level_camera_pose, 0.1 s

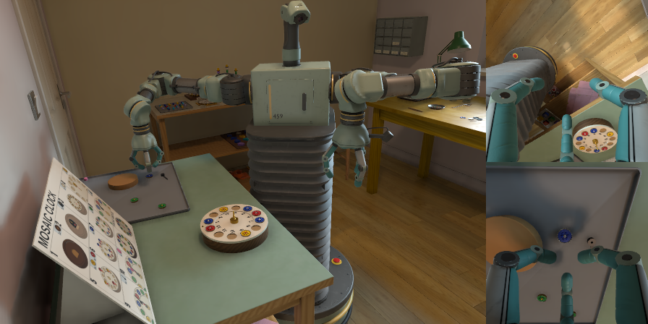R -397 520 1211, 1 100 0, 98 -1 -19, 36, tips 0 -26 132, 23 13 133, -23 13 132. L 266 420 862, 0 100 0, 24 0 -97, 80, tips 0 48 147, 42 -24 147, -41 -24 146. Base. Camera 1368, -2 39 92, 100 6 0
R401630553501600500598499481036t500500500i500500500m500500500 L567605465500600500524500403080t500500500i500500500m500500500 B500500500

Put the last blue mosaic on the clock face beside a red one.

R398634559501600500598499480036 Lm500501500
